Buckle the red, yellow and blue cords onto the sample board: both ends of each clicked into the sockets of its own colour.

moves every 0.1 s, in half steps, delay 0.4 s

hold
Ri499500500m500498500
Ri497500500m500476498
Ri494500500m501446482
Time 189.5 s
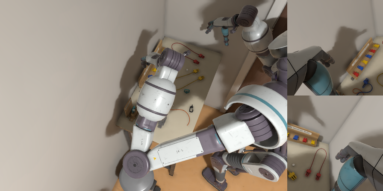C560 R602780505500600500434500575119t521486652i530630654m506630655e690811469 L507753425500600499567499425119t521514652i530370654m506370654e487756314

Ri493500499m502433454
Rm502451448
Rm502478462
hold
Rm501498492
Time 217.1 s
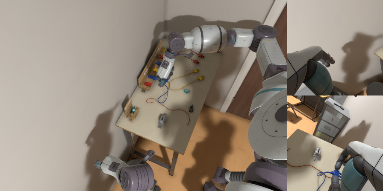C560 R523796442504600505438506422010t524536633i527577635m509555578e644741465 L466753302501600499590499457119t521514652i530370654m506370654e490756192

R520618613498486501500
R508600597501490502500
R495582574503494501500
R487552546
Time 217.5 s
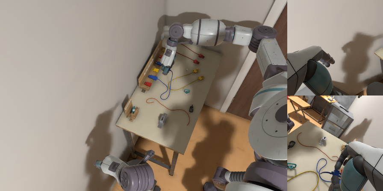C560 R527805464502600502446502416010t524536633i527577635m509555578e644744464 L466753302500600499590499457119t521514652i530370654m506370654e490756192

R485528524
R490510511
R497504502
hold
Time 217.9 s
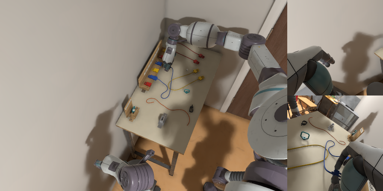C560 R530829488500600499454499411010t524536633i527577635m509555578e632754461 L466753303500600499590499457119t521514652i530370654m506370654e489756192

R500502500500498500500
hold
R499500498500500500500
hold
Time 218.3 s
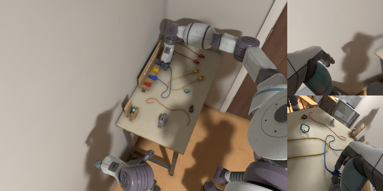C560 R528833492500600500454500411010t524536633i527577635m509555578e628757461 L465753303501600499590499457119t521514652i530370654m506370654e489756192

hold
hold
R498498501502502496500
R495496503505504492500
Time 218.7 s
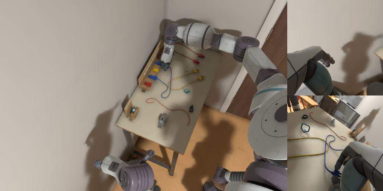C560 R528833491500600500455500411010t524536633i527577635m509555578e627757461 L465753303501600499590499457119t521514652i530370654m506370654e489756192

R492494503505506490500
R494494502505504490500
R494496502
R493502500
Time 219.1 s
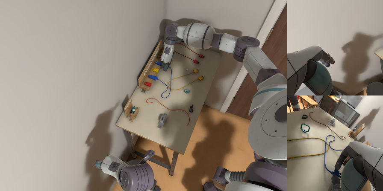C560 R528833491501600501454501411010t524536633i527577635m509555578e627756461 L466753303501600499590499457119t521514652i530370654m506370654e489756192

R493504500
R493504500
R493504500
R493504500
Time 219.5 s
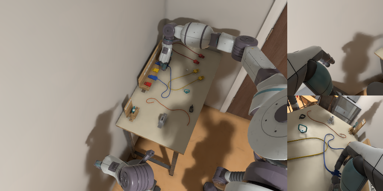C560 R527832492507600504452507412010t524536633i527577635m509555578e625756461 L465753303501600499590499457119t521514652i530370654m506370654e489756192

R494500502
R495498503
R494498506
R492498505
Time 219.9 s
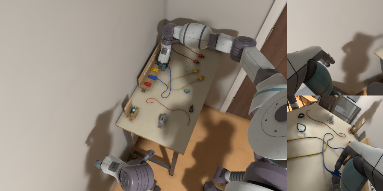C560 R526833492508600504452507412010t524536633i527577635m509555578e623756461 L466753303501600499590499457119t521514652i530370654m506370654e489756192

R492498505e488492500
R492498505
R490498506
R491502504
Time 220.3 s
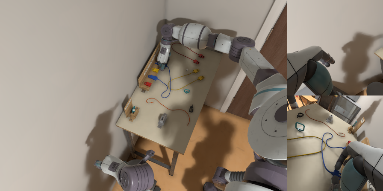C560 R524833493508600504452507412010t524536633i527576635m509555578e621757461 L466753303501600499590499457119t521514652i530370654m506370654e489756192

R489500505
R491502504
R494502502
hold
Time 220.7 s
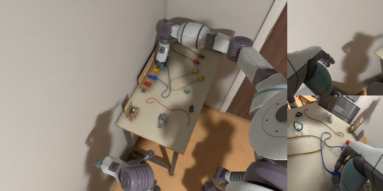C560 R522832494508600504452507412010t525536633i527576635m509555578e618756460 L466753302501600499590499457119t521514652i530370654m506370654e490756192

hold
hold
Rt500505498i500495498
Rt499500500i500499500
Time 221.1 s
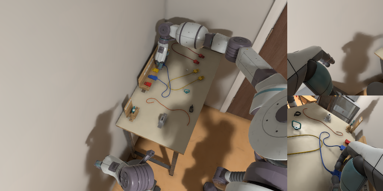C560 R521832494508600504452507412010t525536633i527576635m509555578e616756460 L466753302500600499590499457119t521514652i530370654m506370654e490756192

R500502500t500499500i500501500
hold
Rt500498500i500502500
R500502500500502500500t500498500i500502500
R504500500t500495500i500504500
R511500498498502504500t500497500
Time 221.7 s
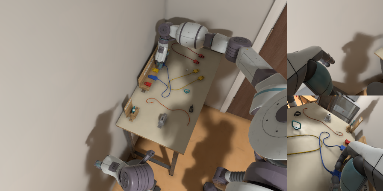C560 R521832494507600504452507412010t525535633i527577635m509555578e616756460 L466753302501600499590499457119t521514652i530370654m506370654e490756192

R517502496497502507500t499499500i499504500m500499505
R518506495495502508500t499502500i499498500m500499515
R517504496495504508500t499506500i500494500
R513504499495504508500t500509500i501490500
